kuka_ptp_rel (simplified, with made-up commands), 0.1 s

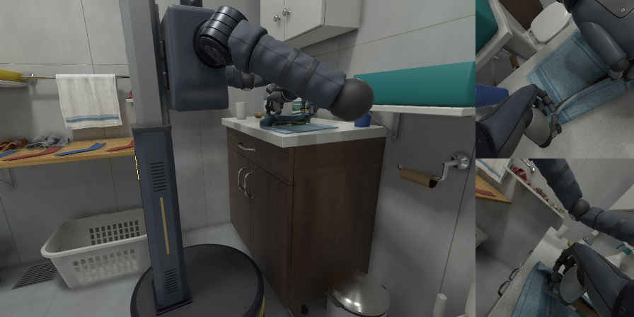R joints 53 39 -69 123 80 -41 -18, 374 51 904, 2 43 -90, 4 90 43, 0, tips 17 40 105, 19 54 107, 7 45 63, -10 43 56, -22 42 51. L joints 76 15 -72 78 79 -92 -33, 544 34 901, 2 45 -89, 4 89 45, 0, tips 17 -37 107, 19 -54 106, 7 -45 63, -10 -42 56, -22 -42 51. Torso joints 639. Base. Camera -173 -810 1000, 40 88 -26, 91 -42 -3

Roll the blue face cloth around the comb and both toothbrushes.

R: PTP_REL {A1 -1.25, A2 0.94, A3 0.25, A4 -0.02, A5 1.58, A6 1.65, A7 -2.73}
R: GRIP(0.2)
L: PTP_REL {A1 0.20, A2 -1.24, A3 -0.89, A4 -0.81, A5 -0.85, A6 -0.55, A7 0.55}
